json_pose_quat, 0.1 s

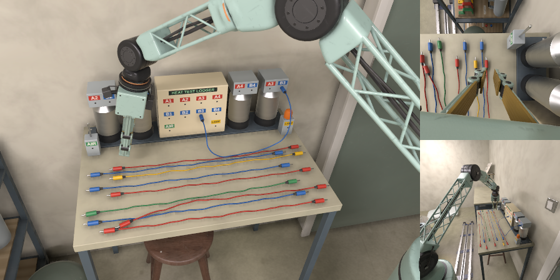R 816 -609 91, 21 -4 -98, -17 -99 0, 24. Base. Camera 772 299 847, -20 -75 -63, -97 22 4
{"arm": {"position": [0.816, -0.609, 0.091], "rotation": [0.010, 0.991, -0.085, 0.107], "gripper": 0.024}, "base": [0.000, 0.000, 0.000]}

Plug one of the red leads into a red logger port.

{"arm": {"position": [0.847, -0.601, 0.074], "rotation": [0.000, 0.993, -0.021, 0.112]}}
